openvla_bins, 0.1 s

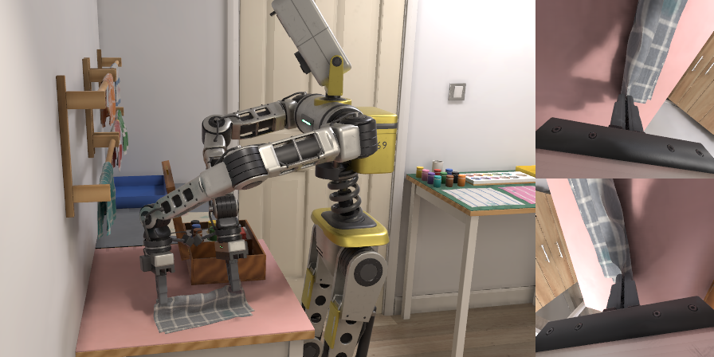R -87 283 1537, 12 99 -4, -40 9 91, 2. L -262 299 1458, 7 99 8, 41 4 -91, 2. Base. Camera 716, 2 -97 -25

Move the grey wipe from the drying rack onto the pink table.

125 132 134 130 128 128 0 126 132 134 128 128 128 0 128 128 128
